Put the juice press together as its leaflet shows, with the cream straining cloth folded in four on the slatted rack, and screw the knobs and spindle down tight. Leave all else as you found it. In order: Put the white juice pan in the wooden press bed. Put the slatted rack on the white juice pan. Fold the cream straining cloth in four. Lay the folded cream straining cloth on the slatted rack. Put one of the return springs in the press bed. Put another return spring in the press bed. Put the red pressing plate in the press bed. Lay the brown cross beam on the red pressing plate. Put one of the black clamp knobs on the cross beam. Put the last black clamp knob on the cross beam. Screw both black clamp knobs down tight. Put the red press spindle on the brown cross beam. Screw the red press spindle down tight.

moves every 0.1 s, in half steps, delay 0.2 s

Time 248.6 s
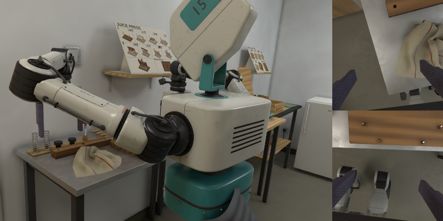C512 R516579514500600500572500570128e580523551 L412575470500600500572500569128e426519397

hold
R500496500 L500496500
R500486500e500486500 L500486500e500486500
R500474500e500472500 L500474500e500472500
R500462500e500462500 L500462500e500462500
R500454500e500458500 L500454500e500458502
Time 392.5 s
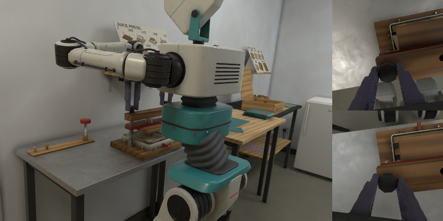C512 R505562572500600500412500452036e569494611 L468561526500600500575500567036e420504469

R500500500500610500500 L500500500500612500500e500502500
R500500500500594500500 L500500500500596500500
R500500500500516500500 L500500500500518500500
R500500500500434500500 L500500500500434500500
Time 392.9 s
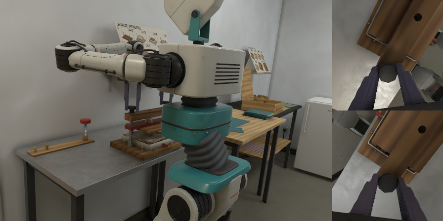C512 R506562572500600500409500542044e570491610 L468561526500600500597500477049e420507470

R500500500500398500500e499508504 L500500500500396500500
R500500500500390500500 L500500500500390500500
R500500500500390500500 L500500500500390500500
R500500500500390500500 L500500500500390500500
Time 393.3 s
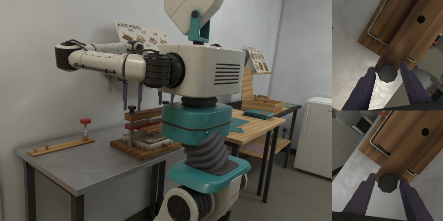C512 R505561572500600500400500496049e569493611 L468561526500600500597500524049e420505470

R500500500500390500500 L500500500500390500500
R500500500500390500500e498504500 L500500500500390500500
R500500500500390500500 L500500500500392500500
R500500500500392500500 L500500500500392500500e501484496
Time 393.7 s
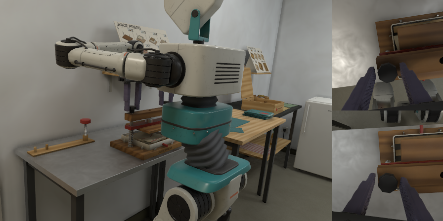C512 R506562572500600500437500422049e569495611 L468561526500600500546500589049e420503469

R500500500498392500500 L502500500500390500500
R500500500498390500500 L500498500500390500500
R500500500500390500500e500508502 L500500500500390500500
R500500500500390500500 L500500500502390500500
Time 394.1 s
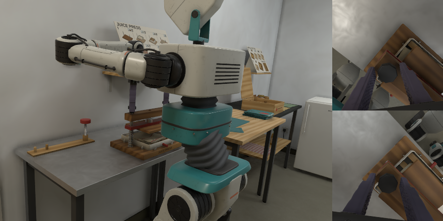C512 R506562572500600500505500400049e569497612 L468561526500600500474500597049e420501469

R500500500500390500500 L500500500502392500500
R500500500500392500500 L500500500500392500500e502484498
R500500500500392500500 L500500500500390500500
R500500500500390500500e498502500 L500500500500390500500
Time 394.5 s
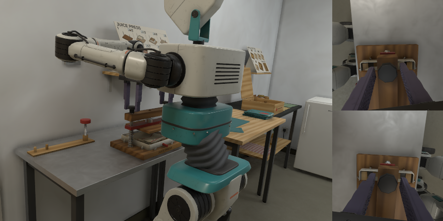C512 R506561572500600500579500438049e569500612 L468561526500600500411500545049e420498468

R500502500500390500500 L500500500500392500500
R500500500500392500500 L500498500500392500500
R500500500500392500500 L500500500500390500500e505478497
R500500500500390500500 L500500500500390500500
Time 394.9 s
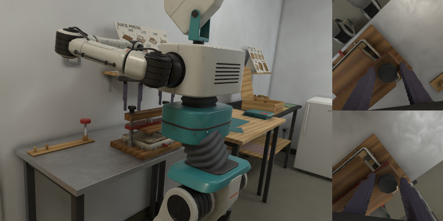C512 R505562572500600500598500518049e568501612 L468561526500600500407500463049e421495468

R500500498500390500500 L500500500500390500500
R500500500500390500460e496506499 L500500500500390500460
R500500500500390500460 L500500500500392500460
R500500500500398500460 L500500500500400500460
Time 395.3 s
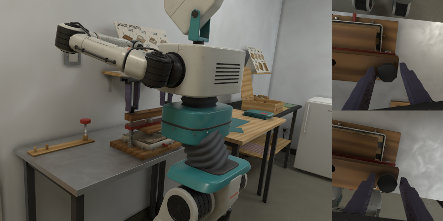C512 R506562572500600500552500585049e568504612 L468561526500600500467500406049e422491467

R500500500502438500500 L500500500500438500460
R500500502502480500500 L500500500500478500490
R500500500500498500490 L500500500500496500490
R500500500500500500490 L500500500500500500490
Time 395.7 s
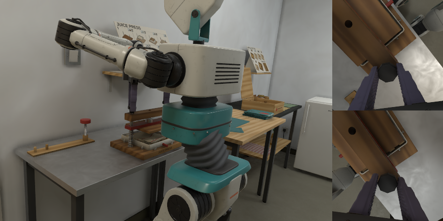C512 R506562572500600500485500599036e568506613 L468561526500600500535500406036e422488466

R500500500502500500490
hold
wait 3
R500500500500546500500e498490498 L500500500500548500500
R500500500500594500500 L500500500500594500500
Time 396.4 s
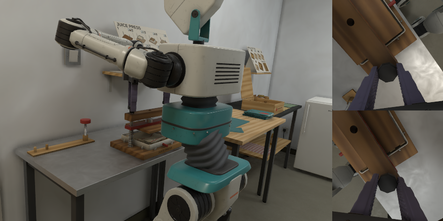C512 R506562572500600500485500599036e568506613 L468561526500600500536500407036e422488466

R500500500500608500500 L500500500500608500500
R500500500500608500500 L502500500500608500500e497512504
R500500502500608500500 L500500500500608500500
R500500502500604500500e502486498 L500500500500604500500
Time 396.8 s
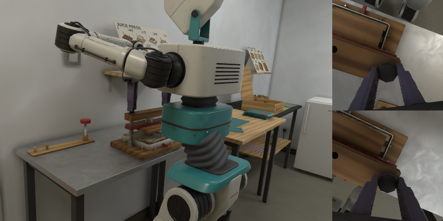C512 R506562572500600500558500582036e568504612 L468561526500600500460500408036e421491467

R500500502500578498500 L500500500500578500500
R500500502500550500500 L500500500500550500500
R500500502500538500500 L500500500500538500500
R500500502500536498500 L500500500500536500500
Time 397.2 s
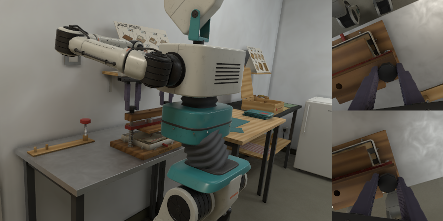C512 R505562572500600500593500538036e568502612 L468561526500600500417500444036e421494468

R500500502502536500500 L500500500500536500500
R500500502502536500500 L500500500500536500500
R500500502500536498500 L500500500500536500500
R500500502500536500500 L500500500500534500500
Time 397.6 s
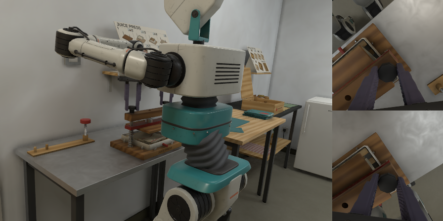C512 R505562572500600500600500507036e568502612 L468561526500600500404500473036e421495468

R502500502500536500500 L500500500500534500500
R502500502500536498500 L500500500500536500500
R502500502500536498500e498488498 L500500500500536500500
R502500502500540500500 L500500500500540500500
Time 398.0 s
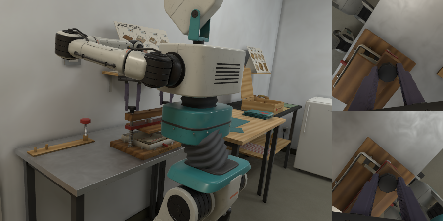C512 R505562572500600500598500479036e568501612 L468561526500600500400500500036e421497468

R502500502500566500500 L500500500500566500500e500502500
R502500502500594498500 L500500500500594500500
R502500502500606498500 L500500500500606500500
R502500502500608498500 L500500500500608500500
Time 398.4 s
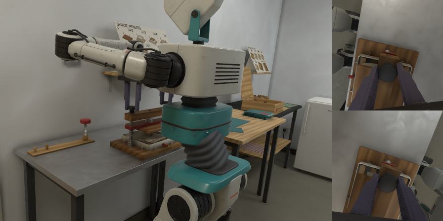C512 R505562572500600500575500434036e569499612 L468561526500600500413500549036e420498468

R502500500500608498500e500484498 L500500500500610500500
R502500500500604498500 L500500500500604500500
R502500500500578500500 L500500500500578500500
R502500500500550500500 L500500500500550500500
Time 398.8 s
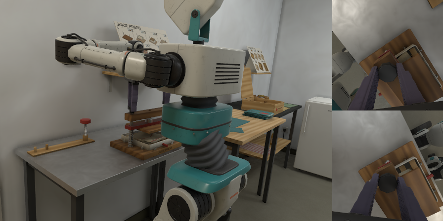C512 R505562572500600500503500400036e569497612 L468561526500600500477500597036e420502469

R502500500500538500500 L500500500500538500500
R502500500500536500500 L500500500500536500500
R502500500500536498500 L500500500500536500500e500500500
R502500500500536498500 L500500500500536500500
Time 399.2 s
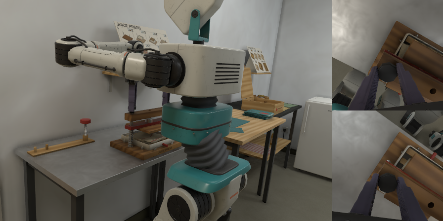C512 R505562572500600500472500404036e569497612 L468561526500600500508500600036e420503469

R502500500500536500500 L500500500500534500500
R502500500500536500500 L500500500500534500500
R502500500500534500500 L500500500500536500500
R502500500500534500500 L500500500500536500500
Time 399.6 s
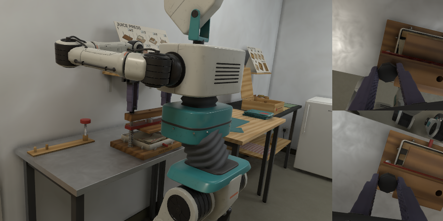C512 R505562572500600500443500418036e569496611 L468561526500600500538500593036e420503469

R502500500500536500500 L500500500500536500500
R502500500500542500500e504490499 L500500500500540500500
R502500500500566500500 L500500500500566500500
R502500500500594500500 L500500500500594500500e500502500
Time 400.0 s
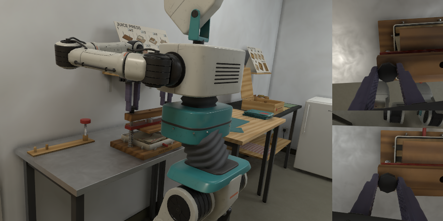C512 R505562572500600500425500434036e569496611 L468562526500600500560500580036e420504469

R500500500500606500500 L500500500500606500500
R500500500500608500513 L500500500500608500513
R500500500500608500500e503484496 L500500502500610500500
R500500500500594500500 L500500502500594500500
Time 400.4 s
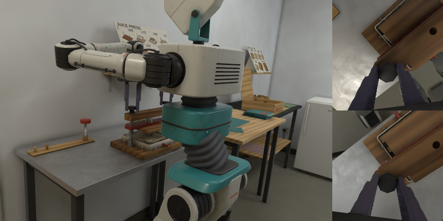C512 R505562572500600500400500499036e569493611 L468562526500600500598500522036e420505469

R500500500500516500500 L500500502500514500500
R500500500500436500500 L502500500500438500500
R500500500500428500500 L500500498500428500500
R500500500500450500500 L500500498500450500500
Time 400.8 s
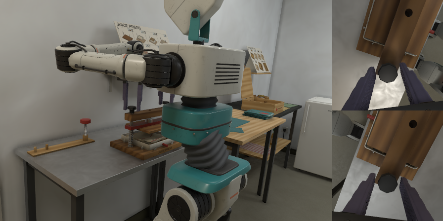C512 R506562572500600500406500533049e570491610 L468562526500600500599500487049e420507470

R500500500500460500500 L500500500500462500500
R500500500500464500500 L500500500500464500500
R500500500500464500500e502498500 L500500500500464500500e498490498
R500500500500460500500 L500500500500458500500
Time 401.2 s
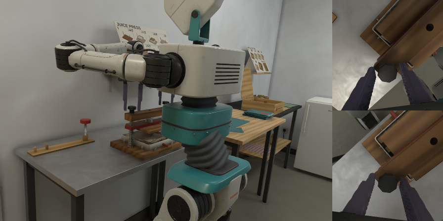C512 R505562572500600500400500493049e569493611 L468562526500600500596500527049e420507470

R500500500500434500500 L500500500500432500500
R500500500500410500500 L500500500500410500500
R500500500500424500500 L500500500500426500500
R500500500500450500500 L500500500500450500500
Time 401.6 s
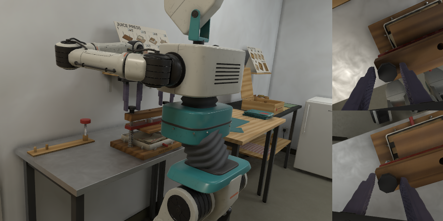C512 R505562572500600500418500443049e569495611 L468562526500600500569500573049e420504469

R500500500500462500500 L500500500500462500500
R500500500500464500500e502498500 L500500500500464500500
R500500500498464500500 L500500500500464500500
R500500500498460500500 L500500500500460500500
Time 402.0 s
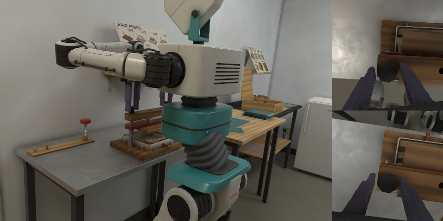C512 R506562572500600500442500419049e569496611 L468562526500600500540500591049e420504469

R500500500500434500500 L500500500500434500500e500490498
R500500500500406500500 L500500500500406500500
R500500500500392500500 L500500500500392500500
R500500500500396500500e498504500 L500500500502396500500
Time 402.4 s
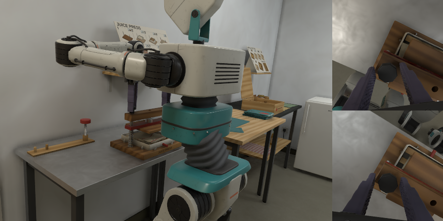C512 R506562572500600500489500401049e569497612 L468562526500600500490500600049e420502469

R500500500500422500500 L500500500502422500500e501484494
R500500500500450500500 L500500500500450500500
R500500500500462500500 L500498500500462500500
R500502500500464500500 L500500500500464498500
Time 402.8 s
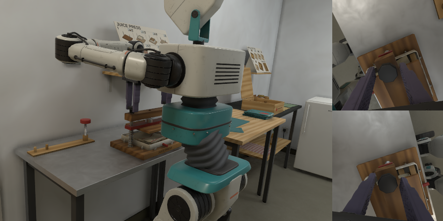C512 R506562572500600500545500411049e569498612 L468562526499600500438500578049e420500469

R500500500500464500500 L500500500500464498500
R500500500500460500500 L500500500500460500500
R500500500500434500500 L500500500500434500500
R500500500500406500500 L502500500500406500500
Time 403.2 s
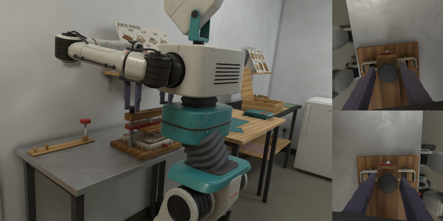C512 R505562572500600500572500430049e569499612 L468561526500600500415500553049e420498468

R500500500500392500500e502508502 L500500500500392500500
R500500500500390500500 L500500500500390500500
R500500500500390500500 L500500500500390500500
R500500500500390500500e498506500 L500500500500392500500e504480499
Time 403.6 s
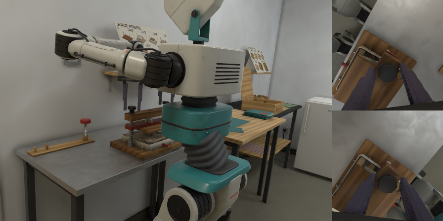C512 R506562572500600500600500501049e569501612 L468562526500600500402500478049e421496468

R500500500500392500500 L500500500500392500500
R500500500500396498500 L500500500500396500500
R500500500500422498500 L500500500500422500500
R500500500500450500500 L500500500500450500500
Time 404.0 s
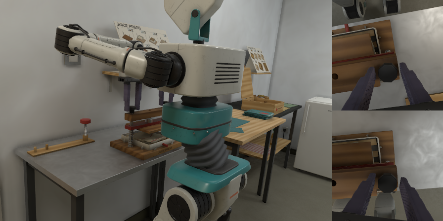C512 R506562572500600500567500575049e568504612 L468562526500600500450500413049e421492467

R500500500500462500500 L500500500500462500500
R500500500500464500500 L500500500500464500500
R500500500500464500500 L500500500498464500500
R500500500500460500460e502496500 L500500500498458500460
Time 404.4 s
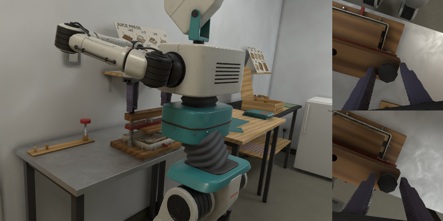C512 R506562572500600500540500591049e568504612 L468562526500600501479501402049e421491467

R500500500500434500460 L500500500500434500460
R500500500500416500460 L500500500500416500460e507478497
R500500500500456500500 L500500500500456500463
R500500500500508500460 L500500500500508500500
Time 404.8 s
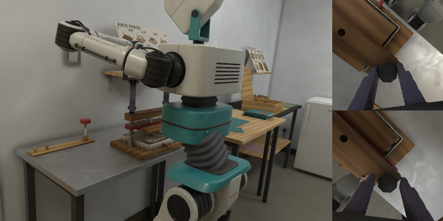C512 R506562572500600500490500599039e568505612 L468562526500600500530500405036e422488467

R500500500500532500500 L500500500500532500500
R500500500500538500500 L500500500500538500500
R500500500500538500500 L500500500500538500500
R500500500500542500500 L500500500500542500500
